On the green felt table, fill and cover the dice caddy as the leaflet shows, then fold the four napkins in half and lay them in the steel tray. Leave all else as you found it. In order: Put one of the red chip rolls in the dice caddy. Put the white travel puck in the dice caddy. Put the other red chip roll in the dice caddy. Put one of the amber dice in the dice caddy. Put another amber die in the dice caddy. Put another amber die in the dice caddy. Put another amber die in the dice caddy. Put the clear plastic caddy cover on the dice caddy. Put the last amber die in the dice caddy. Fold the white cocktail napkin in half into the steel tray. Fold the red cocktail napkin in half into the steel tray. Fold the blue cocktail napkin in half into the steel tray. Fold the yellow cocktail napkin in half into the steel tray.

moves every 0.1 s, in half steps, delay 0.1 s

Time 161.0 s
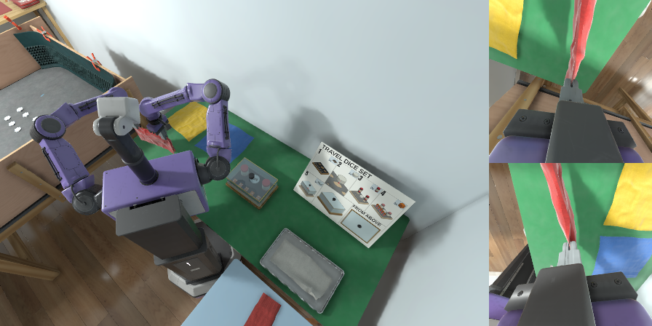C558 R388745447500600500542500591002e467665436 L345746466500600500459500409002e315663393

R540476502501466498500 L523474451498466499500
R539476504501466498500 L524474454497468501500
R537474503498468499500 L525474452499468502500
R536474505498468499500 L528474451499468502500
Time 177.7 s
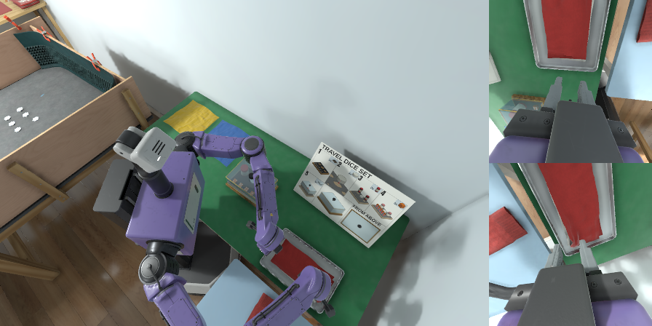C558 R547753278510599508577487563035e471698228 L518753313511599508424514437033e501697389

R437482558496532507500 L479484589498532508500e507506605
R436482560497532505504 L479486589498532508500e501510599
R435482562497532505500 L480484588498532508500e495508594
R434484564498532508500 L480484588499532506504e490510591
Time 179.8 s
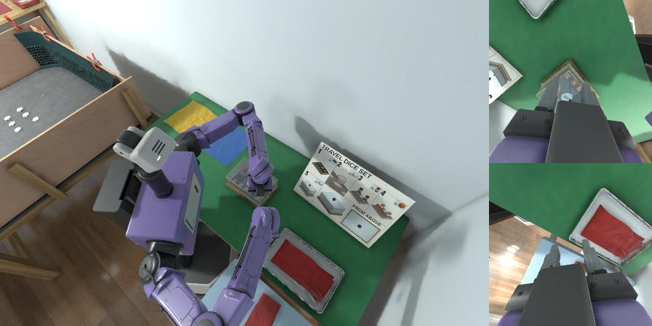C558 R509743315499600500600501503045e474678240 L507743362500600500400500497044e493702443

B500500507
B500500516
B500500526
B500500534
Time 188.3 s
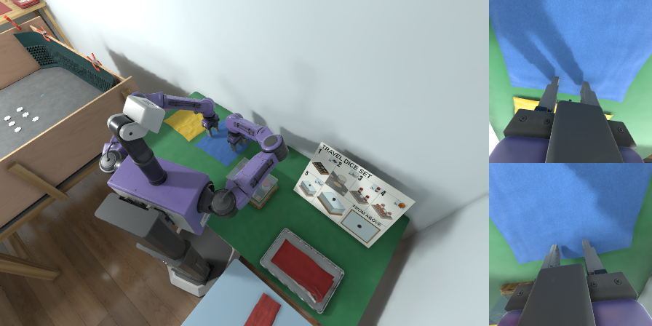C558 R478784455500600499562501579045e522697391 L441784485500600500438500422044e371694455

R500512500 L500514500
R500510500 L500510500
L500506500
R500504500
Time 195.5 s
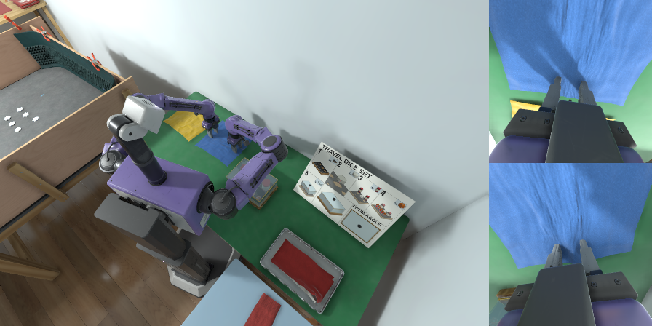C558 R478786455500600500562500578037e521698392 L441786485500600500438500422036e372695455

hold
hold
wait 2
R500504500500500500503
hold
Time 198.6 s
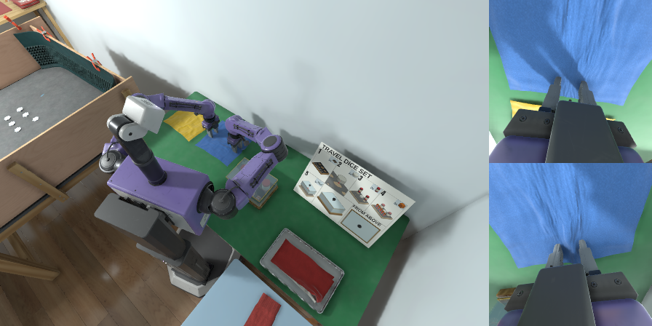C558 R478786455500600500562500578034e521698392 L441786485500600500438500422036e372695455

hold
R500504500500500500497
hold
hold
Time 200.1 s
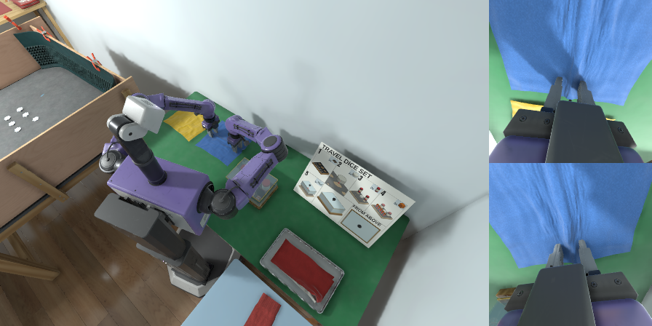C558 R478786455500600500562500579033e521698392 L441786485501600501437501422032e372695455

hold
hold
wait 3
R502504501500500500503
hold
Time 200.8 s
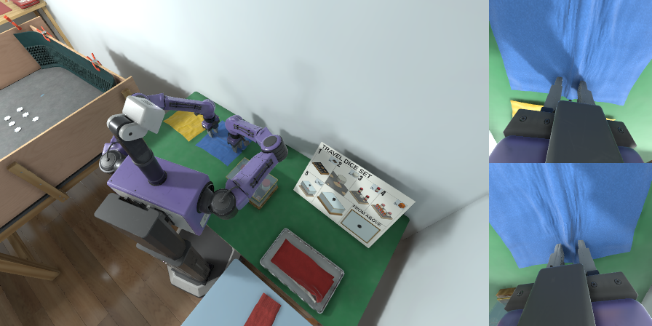C558 R478786455500600500562500579030e521698392 L441786485501600501437501422032e372695455

hold
R500504500500500500497
hold
hold
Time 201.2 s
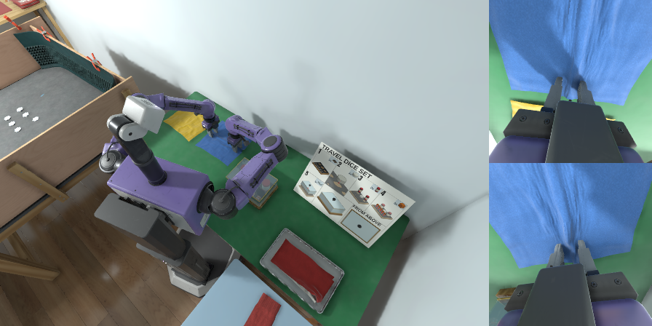C558 R478786455500600500562500579030e521698391 L441786485501600501437501422032e372695455

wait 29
R500504500500500500497 L498504499497498501496
hold
hold
L500506500500500500497
hold
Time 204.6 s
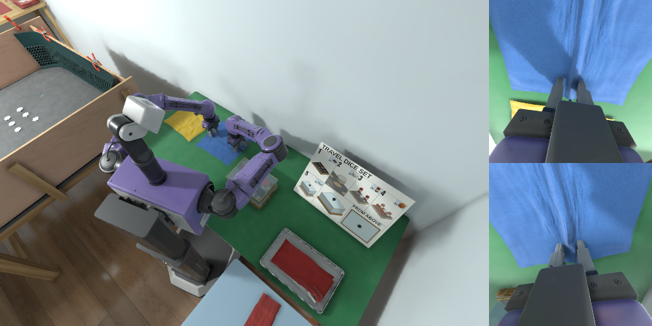C558 R478786455500600500562500579027e521698391 L441786485500600500438500421028e372695455

hold
hold
R501504503500500500497 L498506499499500502497
L498506499499500502496
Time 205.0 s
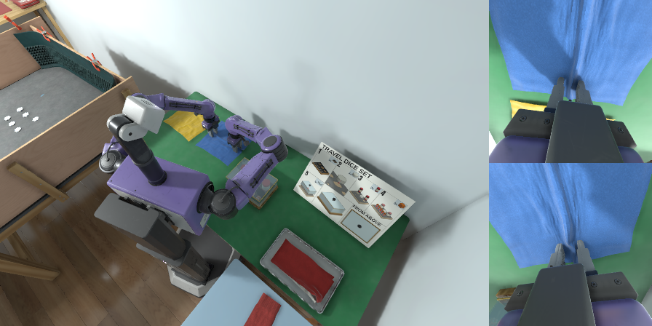C558 R478786455500600500562500579027e521698392 L441786485501600501438501422025e372695455

hold
hold
L500506500498500499500
hold
L500506500498500499503
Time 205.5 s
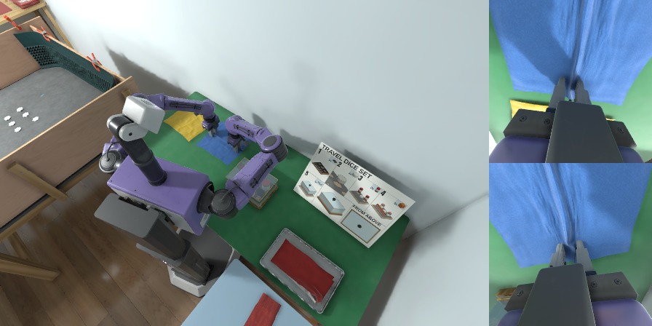C558 R478786455500600500562500579024e521698392 L441786485500600501438501422022e372695455

hold
hold
L500506500499500502497
hold
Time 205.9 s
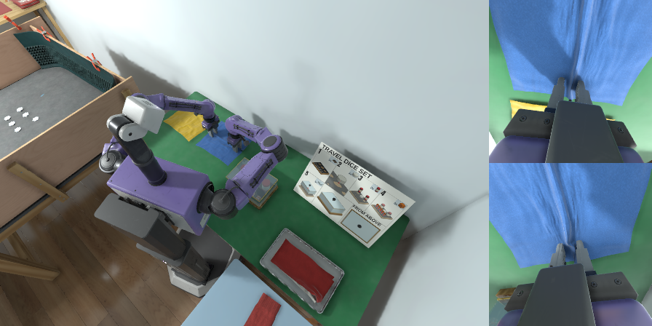C558 R478786455500600500562500579024e521698392 L441786485501600500438501422024e371695455

hold
hold
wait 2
L500506500498500499503
hold
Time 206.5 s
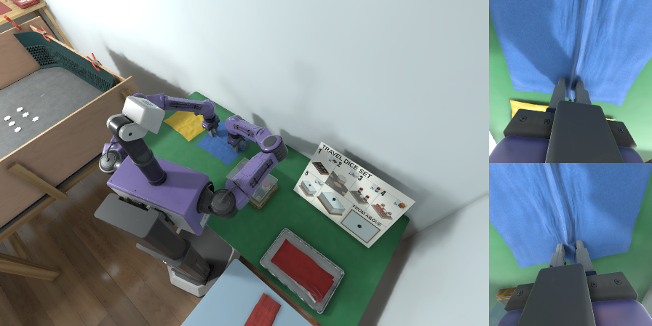C558 R478786455500600500562500579024e521698392 L441786485500600501438501422022e372695455

hold
L500506500499500502497
hold
hold
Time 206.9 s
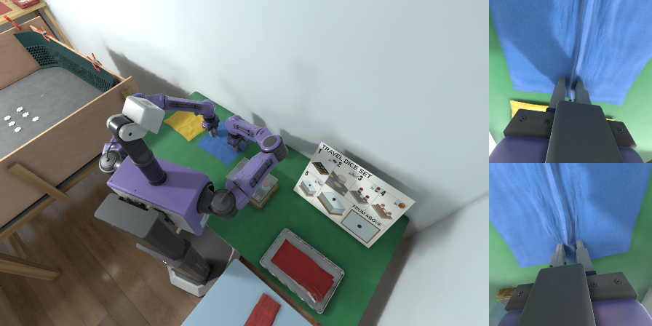C558 R478786455500600500562500579024e521698392 L441786485500600500438501421022e372695455

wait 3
L498506499498500499503
hold
hold
L500506500499500502497
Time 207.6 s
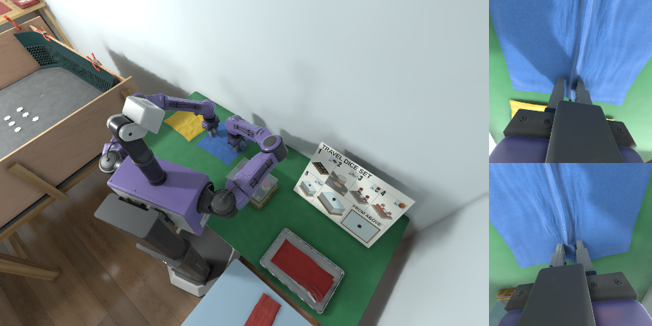C558 R478786455500600500562500579024e521698392 L441786484501600500438501421025e371695455

hold
hold
hold
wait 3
L500506500498502499503
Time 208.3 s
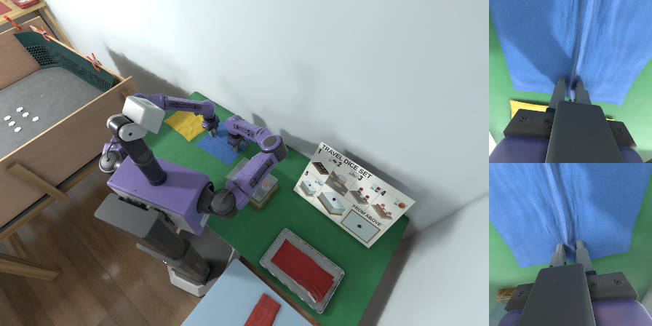C558 R478786455500600500562500579024e521698392 L441786484500600501438501421022e372695455

hold
hold
L500506500499500502497
hold
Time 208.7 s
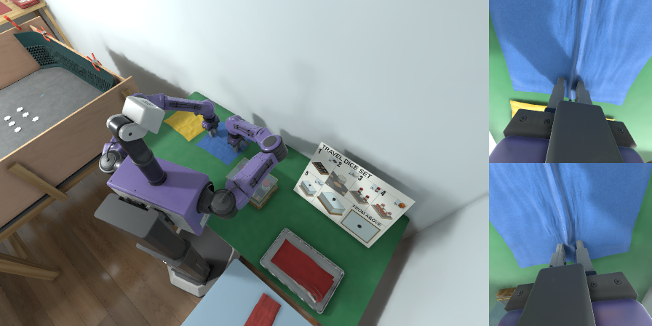C558 R478786455500600500562500579024e521698392 L441786484501600500438501422024e372695455

hold
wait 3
L500506500498500499503
hold
hold
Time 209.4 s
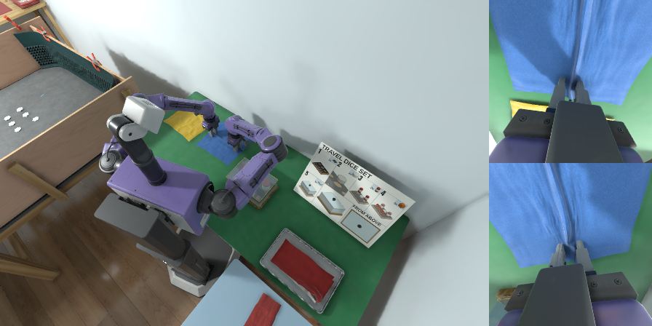C558 R478786455500600500562500579024e521698392 L441786484500600500438501422024e372695455

L499506502499500502497
hold
hold
hold
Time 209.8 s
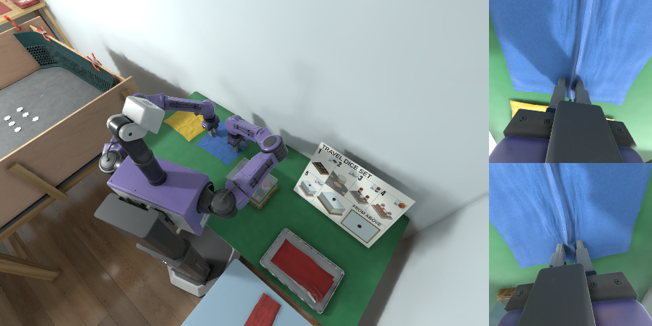C558 R478786455500600500562500579024e521698392 L441786485500600500438500422021e372695455

R500504500500500500496 L500506500498500499497
Re503508499 L500506500498500499496
R502506501500500500497
R502506501500500500490
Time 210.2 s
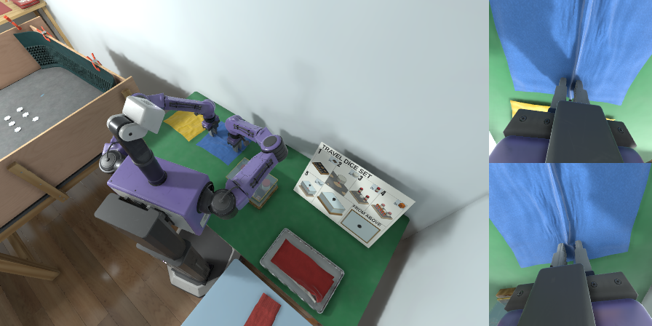C558 R478786455500600500562500579021e521699392 L441786485501600500438501422018e372695455

hold
R502504501500500500505 L498506499499500502497
L498506499499500502508
hold
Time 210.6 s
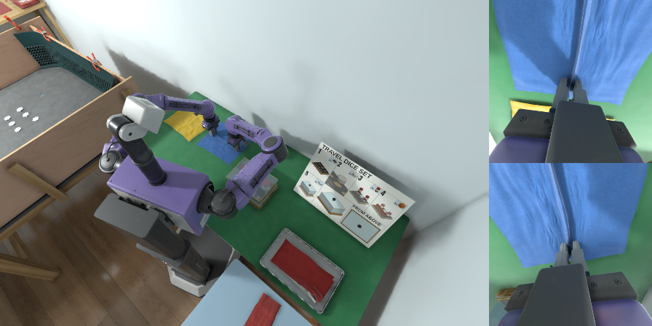C558 R478786455500600500562500579016e522699391 L441786485501600500438501422015e372695455

hold
R500506500500500500496 L498506499500500500497
hold
hold
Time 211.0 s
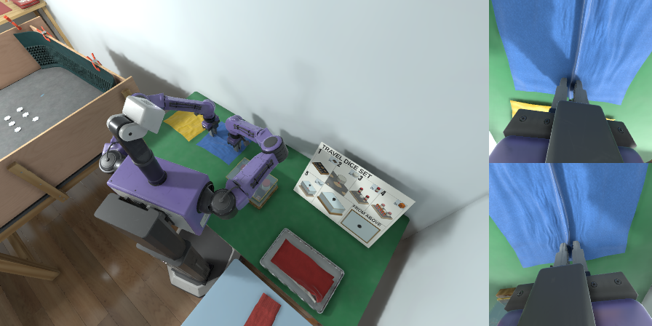C558 R478786455500600500562500579012e522699391 L441786484501600501438501422012e372695455

hold
R502506501500500500497 L500506500497500501496
R502506501500500500497
R501506503500500500497
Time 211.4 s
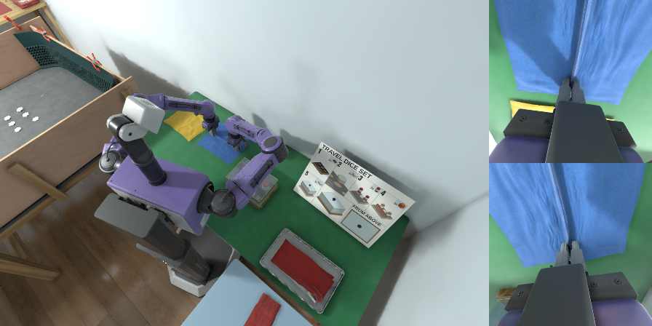C558 R478786455500600500562500579009e522699391 L441786484501600500438501422007e372695455

hold
R502506501500500500506
hold
R500506500
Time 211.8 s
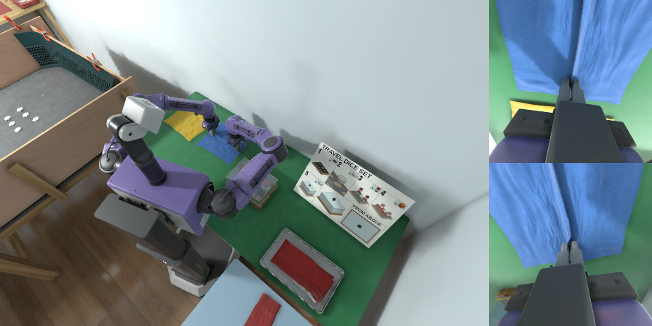C558 R478786455500600501562500579007e522699391 L441786484500600500438500422007e372695455

hold
R500506500500500500495 L500506500500500500495
hold
hold
L499506502
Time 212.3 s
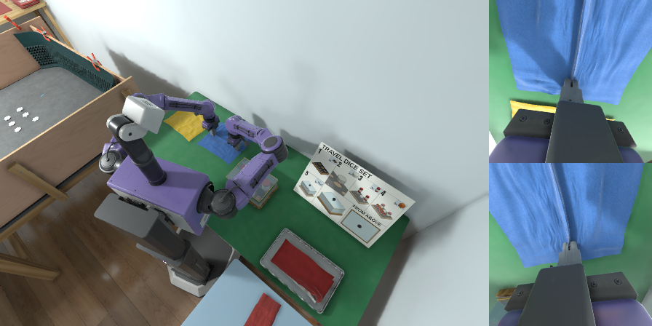C558 R478786455500600501562500579002e522699391 L441786484501600500438501422002e372695455

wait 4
R502500501498502499500 L499502502
R502492501 L499496502
R502482501498502499500 L499484502
R500470500 L500472500
R498460499 L501460498e492484498
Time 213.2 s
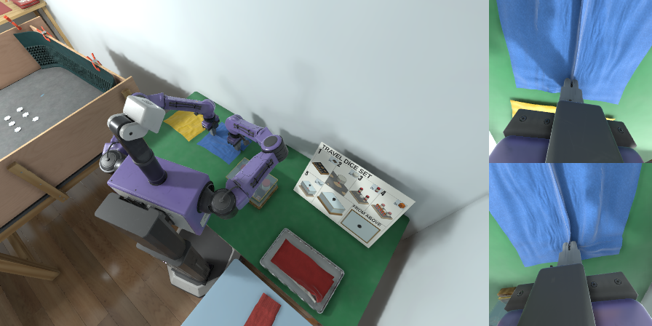C558 R478785456500600500563500578002e522698391 L441785485501600500438500422002e371695455

R498452499 L499452497e492480498
R498444499 L500444500e489476496
R500436500 L499436502e490470494
R500432500 L500430500e488470493
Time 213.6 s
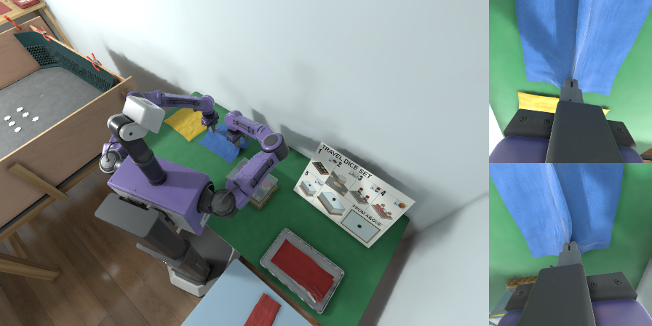C558 R478777455500600500563500578002e522694390 L441777484501600500438501422002e370691454

R500428500 L500428500
R500428500e500470488 L500428500499500502500
R500428500e500470488 L500428500
R501428498e498468487 L500428500
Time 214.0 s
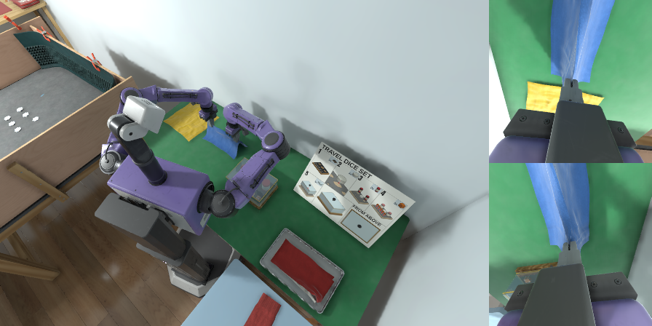C558 R478764455500600500563500578002e522688388 L441764485501600500438501422002e368685453

R500428500e495466488 L500428500
R499430497e495470488 L499430497
R499432495500498500500e498474487 L498432492500498500500
R499438486500494500500 L493440480500494500500
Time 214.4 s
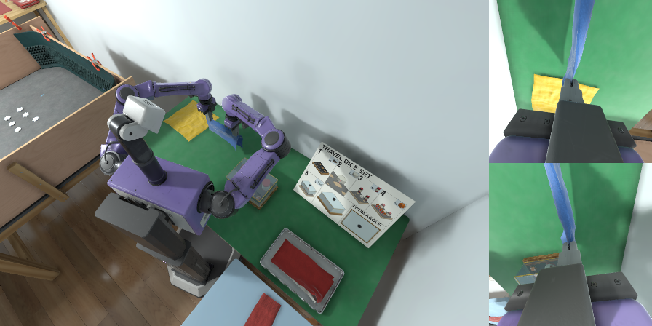C558 R478751455500600500563500578002e522682385 L441751485500600500438500422002e367679451

R499446477500490500500 L489446464500490500500
R498456462498486499500 L483456444499486502500
R496464454498484499500 L480462431499484502500
R495468449498482499500 L477468423499480502500
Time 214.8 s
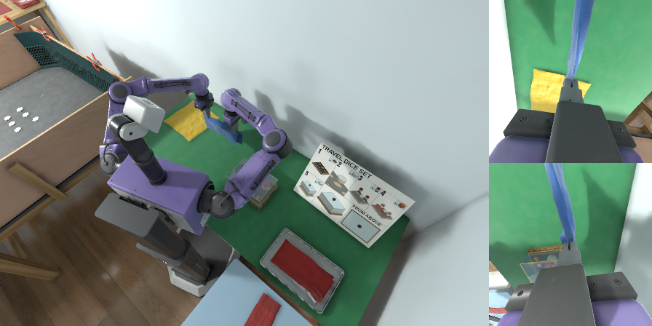C558 R478741452500600500559500581002e523677381 L440741479500600501442501419002e363672447

R496470447500480500500 L476470417497480501500e462462474
R494470446500478500500 L476472417497478501500e463464472
R494472446499478502500 L477470415497478501500e466464471
R493472448497478501500 L479470416499478502500e470462467
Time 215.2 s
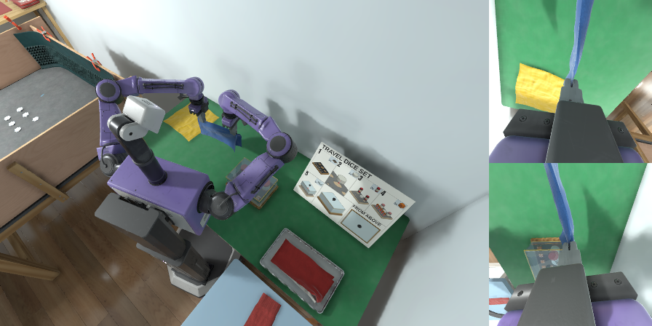C558 R477735442500600501548499588002e526675374 L436735464500600500452500412002e356665442

R495470449498480499500 L479470416499480502500
R494472450498480499500e512494470 L479472419499480502500
R493474452498482499500e513496473 L482474427499482502500
R494480462498486499500 L485480441499486502500
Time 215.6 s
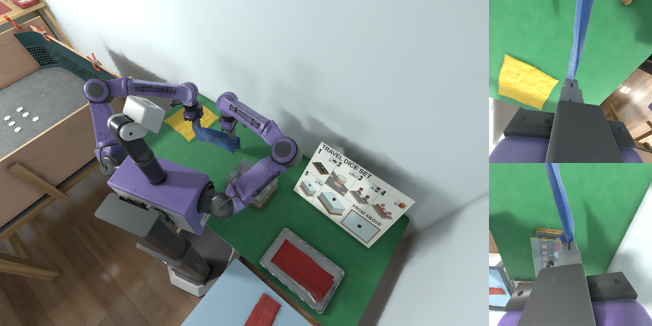C558 R475730433500600500536500593002e529673368 L432730449500600500464500407002e351658436

R497486473498490499500 L490486457499490502500
R498492487 L495494476
L499498490498496499500
R500500500500498500500
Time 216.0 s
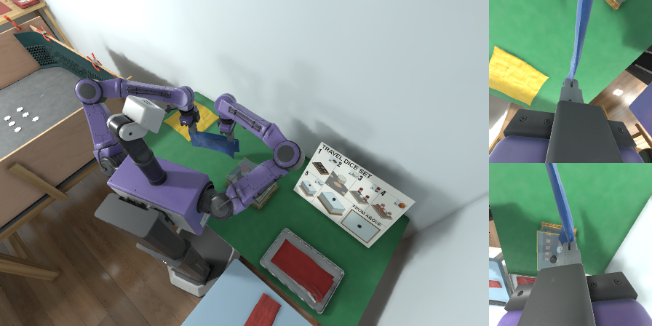C558 R475727427500600500529500596002e531672365 L430727440500600500471500404002e349654432

hold
hold
hold
hold
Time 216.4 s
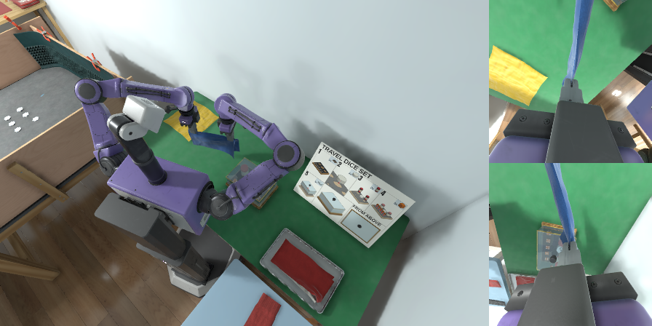C558 R475727427500600500529500596002e531672365 L430727440500600499472499404002e348654432

hold
B500500499
B500500493
B500500485
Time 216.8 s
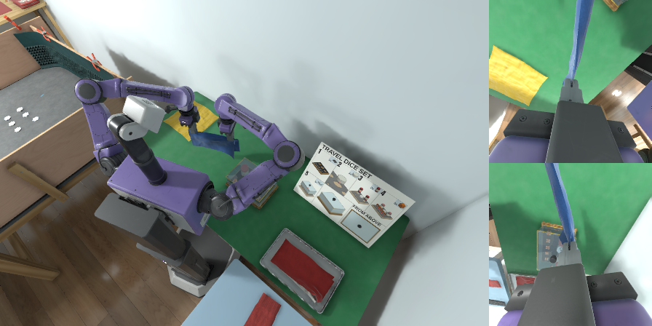C558 R475727427500600500529500596002e531672365 L430727440500600499472499404002e348654432

B500500475
B500500467
B500500459
R501500498 B500500452
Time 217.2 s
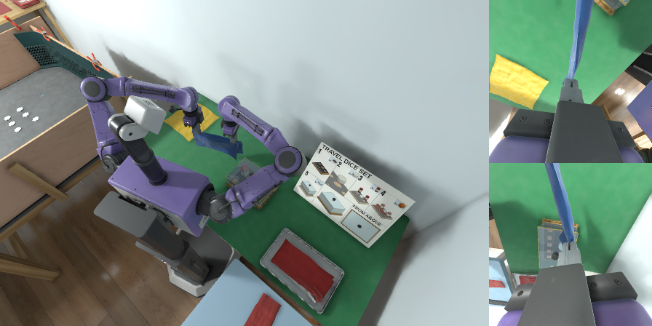C558 R479727423500600499535500594002e532672357 L436727439500600499466499406002e354654435

B500500445
R502500497500502500500 B500500439
L501500498 B500500433
B500500428
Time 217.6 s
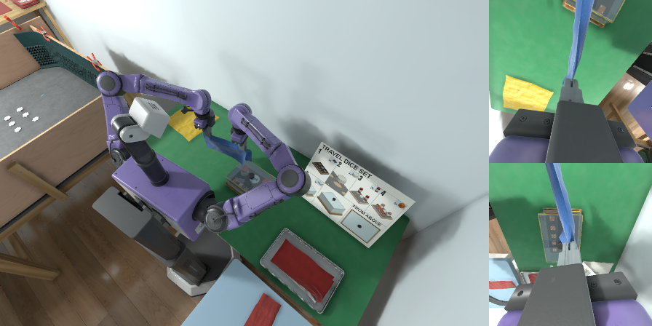C558 R491727411500600499549500587002e532672338 L450727434500600499452499412002e368654443

B500500423
L500498500502502501500 B500500420
B500500417
B500500414
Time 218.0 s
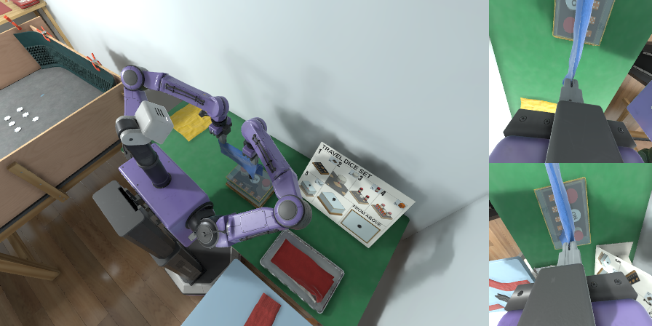C558 R503727392500600500567500574002e528672312 L468727423500600499434499425002e391654449

B500500412
B500500412
B500500413
B500500414
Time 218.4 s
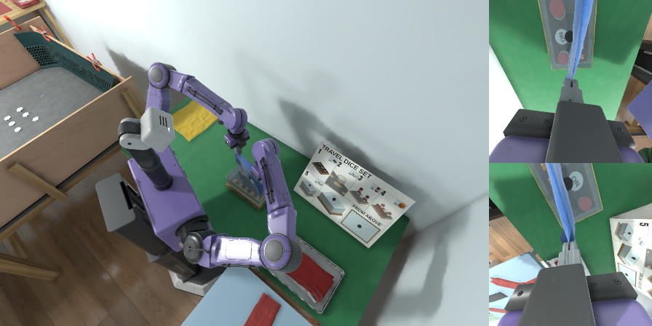C558 R512727367500600500583500556002e516672284 L486727406500600500417500444002e417654450

B500500416
B500500419
B500500422
B500500427
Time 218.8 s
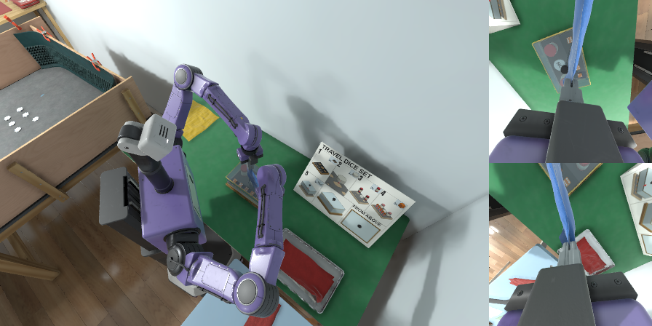C558 R514727342500600500594500534002e498672260 L498727386500600500406500466002e442654446

B500500432
B500500438
B500500444
B500500451
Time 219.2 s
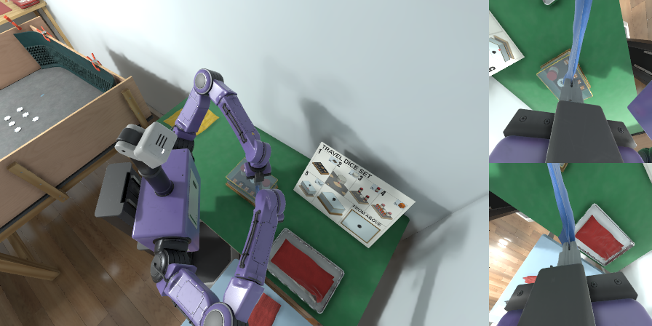C558 R512727321500600500599500514002e479673244 L505727367500600500401500485002e462654437

L499500502 B500500458
B500500466
B500500474
R501498503 B500500483
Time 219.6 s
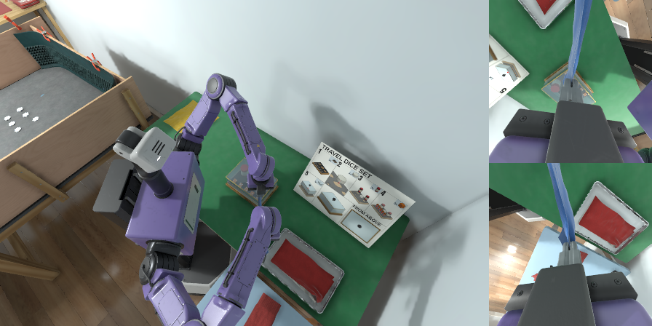C558 R508727308500600500600500502002e466672236 L507727355500600500400500498002e473654430

L500500504500498500500 B500500491
hold
hold
hold
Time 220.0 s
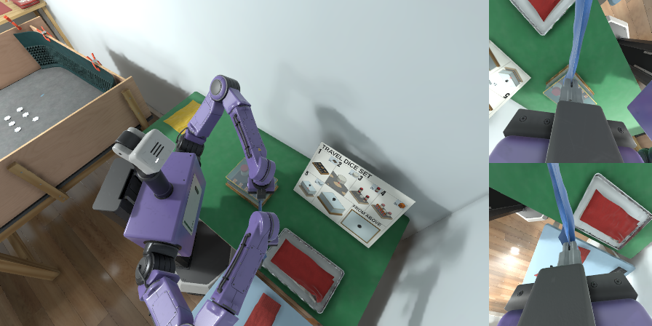C558 R507727305500600500600500498002e463672234 L507727352500600500400500500002e476654428

hold
hold
R500500500
hold
hold
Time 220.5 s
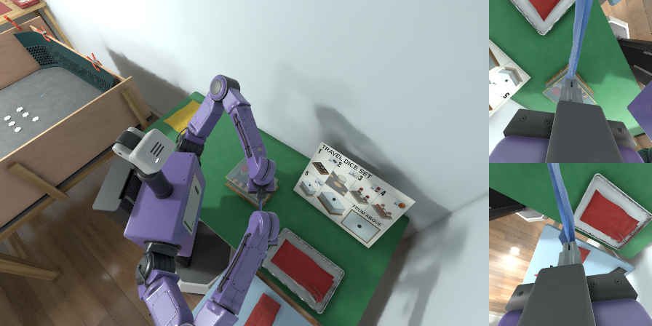C558 R507727306500600500600500499002e463672234 L507727352500600500400500500002e476654428

hold
R513502498502496497500 L507502499499496497500
R529506498504490493500 L515504497501492494500
R555510497505482487500 L530508496502486488500
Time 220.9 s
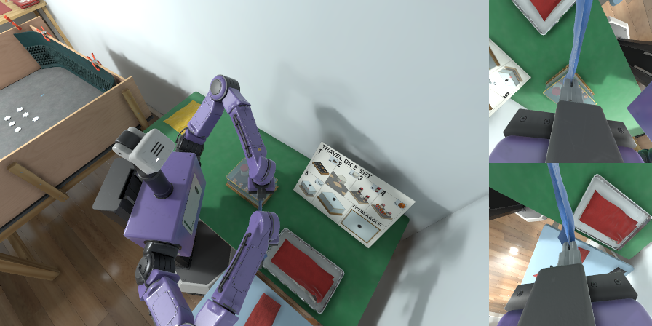C558 R508727306501600500600499500002e463672234 L508727352501600500400501498002e476654428

R575512497504478484500 L540512495503480483500
R590514496505474480500e527536501 L547516495503476479500
R598516498507472476500e529540502 L551516495504472477500
R599518499508470474500e528546500 L553516491505472475500
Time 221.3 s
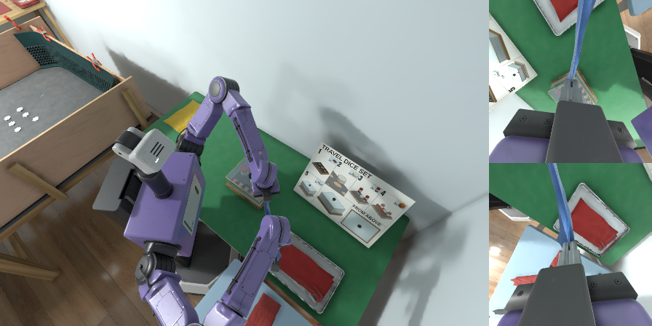C558 R521729305510599504598490514002e466677235 L515729351511599502402511486002e475652424

R599516499509470475500e527546501 L554516490505470475500
R599516499509470475500e526546503 L554516490507472476500
R600516502511470476500e525546505 L555516488507472476500
R600516502511470476500e526544510 L555516488508472477500
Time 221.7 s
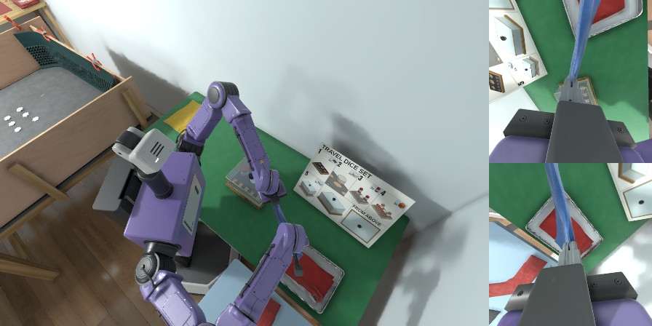C558 R539732305522597513592475531002e472685235 L525732349524597508408525469002e475649416

R599516504513472477500e527546513 L554518487508472477500
R592518504514472480500e526546515 L552520486509472480500
R585522505513474482500e525546517 L549522487511474481500
R578524505512476484500 L545524486510476483500
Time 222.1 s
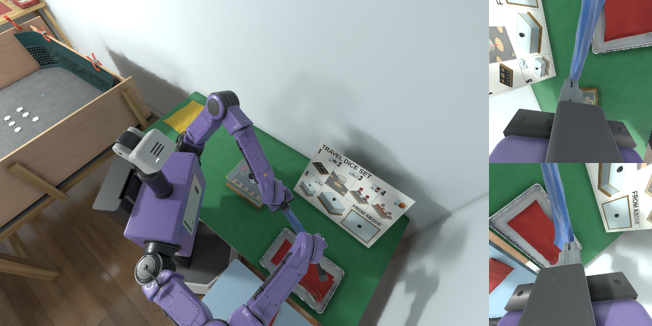C558 R556736306529592525581462544002e476693237 L534736347534592519419539456002e476649403

R573526505512478484500 L539526488509478484500
R568526506511480485500 L537528487508480486500
R566528505511480485500 L536528489510482487500
R565528507511480485500 L537530487510482487500e516534440
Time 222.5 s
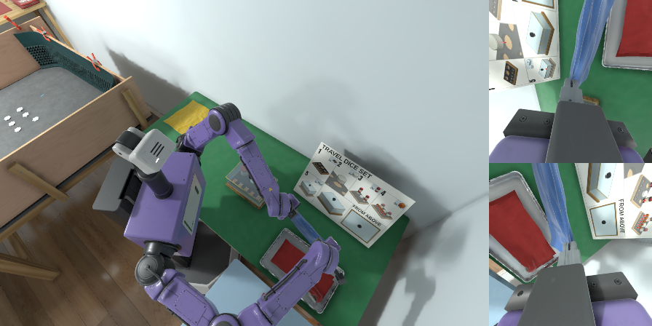C558 R569740307533587536571452552002e481700241 L542740344539587529430548448002e477652390

R563528506511482485500 L539528488510480487500e519538442
R563528506510482487500 L540530486511480488500e527548449
R562526508511482488500 L537530487511480488500e532554456
R560526509511482488500 L536530486510482490500e534558464
